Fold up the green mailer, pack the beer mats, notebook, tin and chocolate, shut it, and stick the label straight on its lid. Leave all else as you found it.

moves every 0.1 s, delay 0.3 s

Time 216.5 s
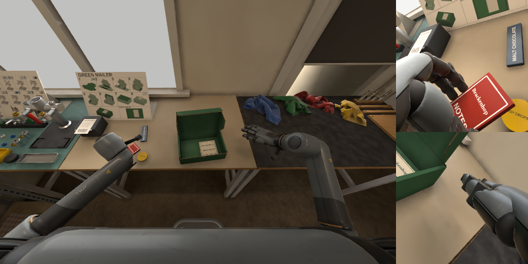C551 R569638343497600508457491590028t558603574i533643597m506652602r478644597e589612234 L419637334499600500564500423054t517491623i527420624m506420624r485422621e388596237 E500552

L559497491499518499500e511511517
L558497492499518499500e513512520
L558498493500517499500e516514523
L558498497500515499500e521516527
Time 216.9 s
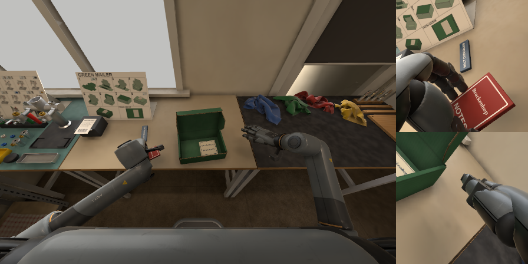C551 R569638343497600508457491590028t558603574i533643597m506652602r478644597e589613234 L448636330499600500539500408054t517491623i527420624m506420624r485422621e391600244 E500552

L559498501500514499500e527516531
L559498507500512499500e533515535
L558499512499510499500e537513536
L556499517499509499500e539509537
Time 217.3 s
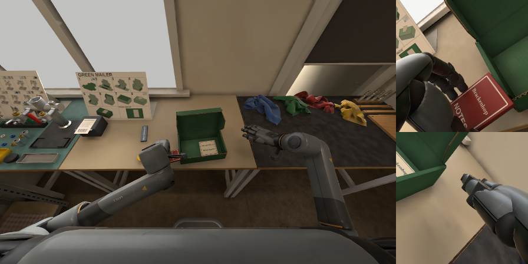C551 R569638343497600508457491590028t558603574i533643597m506652602r478644597e589612234 L470635329499600500519500402054t517491623i527420624m506420624r485422621e401607256 E500552

L554500521500507500500
L551501527500504499500
L547503533500502499500
L536512538
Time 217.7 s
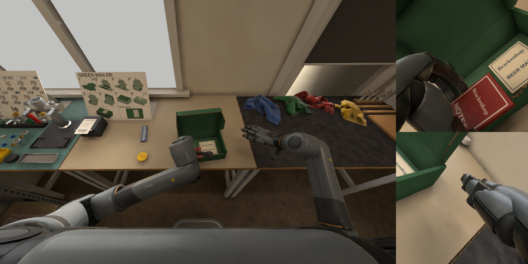C551 R569638343497600508457491590028t558603574i533643597m506652602r478644597e589613234 L495635336499600500506500400054t517490623i527420624m506420624r485422621e418611272 E500552

L525522538
L512535527e512496509
L502543513e501501499
L497536504t502490500i500505500m500503500r500501500e498503495
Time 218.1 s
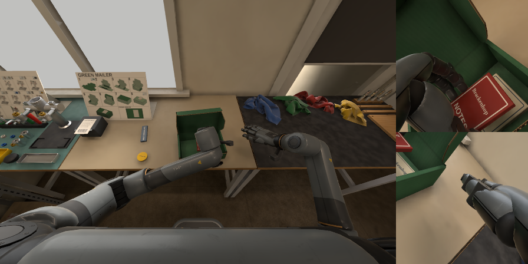C551 R569638343497600508457491590028t558603574i533643597m506652602r478644597e589613234 L511640351499600499504499400054t517490623i527420624m506420624r485422621e434609284 E500552

L497523501
L498514500
L499509500
L499505500
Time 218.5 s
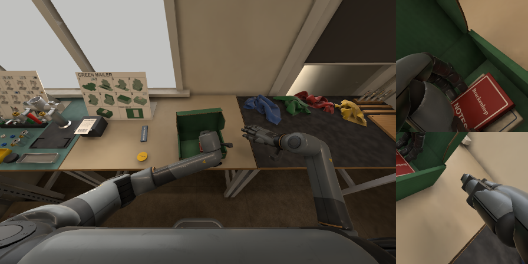C551 R569638343497600508457491590028t558603574i533643597m506652602r478644597e589613234 L513655354499600500504500400054t518490624i527419625m506420625r485422621e436610283 E500552

hold
hold
L499500500t500495500i500503500m500502500
L499499500t500499500i500501500m500501500
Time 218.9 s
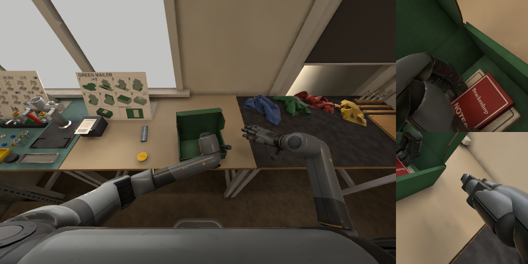C551 R569638343497600508457491590028t558603574i533643597m506652602r478644597e589613234 L513657354500600500504500400054t518490624i527419625m506420625r485422621e436610283 E500552

Lt500501500i500499500m500499500r500499500
Lt500501500i500498500m500498500r500498500
Lt500502500i500497500m500497500r500497500
Lt500503500i500497500m500497500r500496500
Lt500507500i501492500m500491500r499488500
L500499500t500512500i501488500m500486500r499484500
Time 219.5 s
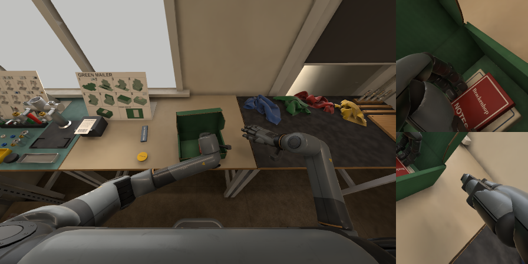C551 R569638343497600508457491590028t558603574i533643597m506652602r478644597e589613234 L512656354500600500504500400058t518492624i527417625m506418625r485421621e435610283 E500552

L500486500i501488500m500487500r499486500
L499467500t499506500r499492500
L494456491
L487455477500499500500e486500497
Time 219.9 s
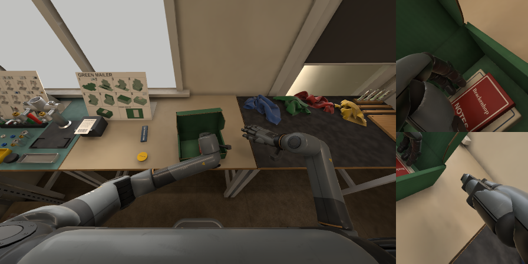C551 R569638343497600508457491590028t558603574i533643597m506652602r478644597e589612234 L512654354500600500504500400082t517503624i528405625m506405625r483405621e435610283 E500552

L475466467500498500500m500499500
L463481462500497500500
L453493466499497501500
L446499475499496501500e456498467
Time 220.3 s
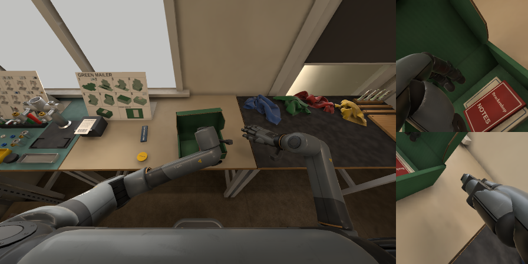C551 R569638343496600508457491590028t558603574i533643597m506652602r478644597e589612234 L504635344501600500506500400087t517505624i528402625m506402625r483402621e429610280 E500552

L441502484499496501500e453491467
L439502491499497501500e453486466
L439503496500497500500e456482466
L439505500500497500500e459478466
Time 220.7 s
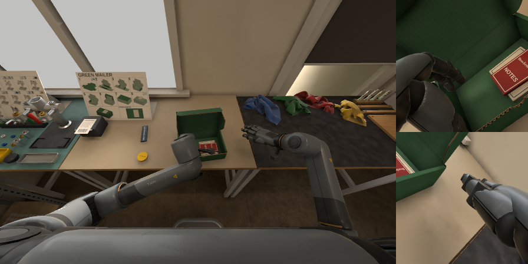C551 R569638343496600508457491590028t558603574i533643597m506652602r478644597e589613234 L484635335500600500511500401087t517505624i528402625m506401625r483402621e410610266 E500552

L440508505e464474469
L441510510
L441513513
L442514513
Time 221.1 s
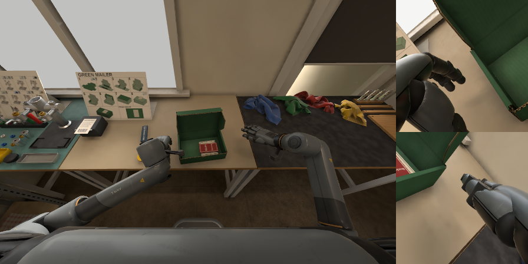C551 R569638343497600508457491590028t558603574i533643597m506652602r478644597e589613234 L457637335501600500514500401087t517505624i528402625m506401625r483402621e392600251 E500552

L448519511
L457525509e491487489
L469527505e496494493
L480525502e501501495
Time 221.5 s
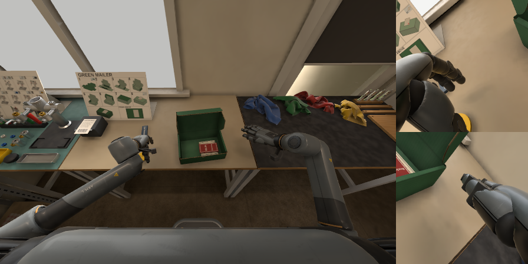C551 R569638343497600508457491590028t558603574i533643597m506652602r478644597e589612234 L430645340500600499514499401087t517505624i528402625m506401625r483402621e383590242 E500552

L490517501e502503497
hold
hold
hold
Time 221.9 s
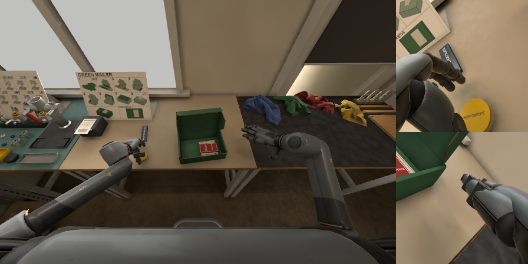C551 R569638343497600508457491590028t558603574i533643597m506652602r478644597e589612234 L423654341500600500514499401087t517505624i528402625m506401625r483402621e382588239 E500552

L500502499
L500504499
L500505499
L501506500
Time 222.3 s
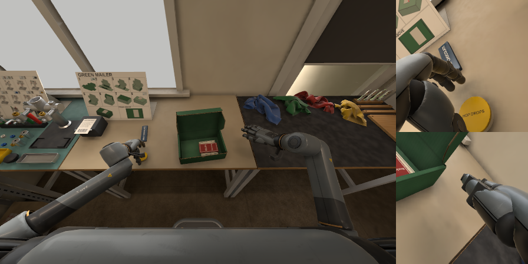C551 R569638343497600508457491590028t558603574i533643597m506652602r478644597e589612234 L423654341500600500514500401087t517505624i528402625m506401625r483402621e382589239 E500552

L501506500
L501505500
L500505499
L500506499
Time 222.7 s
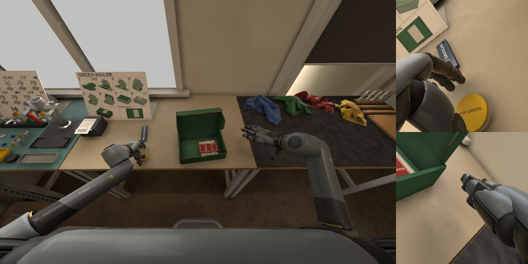C551 R569638343497600508457491590028t558603574i533643597m506652602r478644597e589612234 L423657341500600500515500401087t517505624i528402625m506401625r483402621e383590239 E500552

L500506500
L500505500
L500505500
L500506500
